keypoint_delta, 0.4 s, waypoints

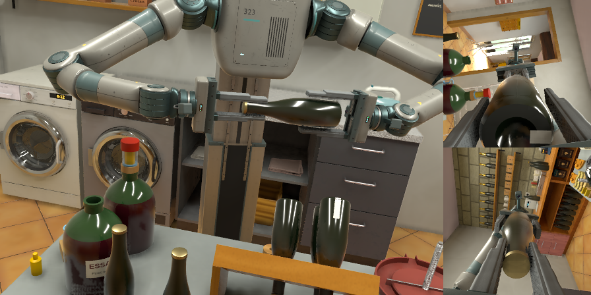R 122 266 953, 99 1 15, -1 100 0, 34. L 244 269 971, -99 -3 -14, 3 -100 0, 85. Base. Camera 744, 3 37 93, 100 -9 0

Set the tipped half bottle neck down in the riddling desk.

R501503501498495499503475500 L500500501500527500501474499 B500500500
